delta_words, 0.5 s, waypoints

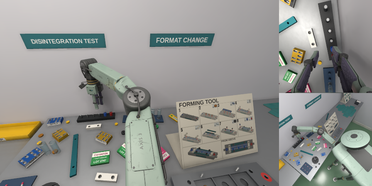R -261 401 570, 0 100 0, 6 0 100, 36. Base. Camera 540, 0 49 87, 100 0 0

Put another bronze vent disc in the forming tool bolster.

R right 1 tipaway 0 B459579559
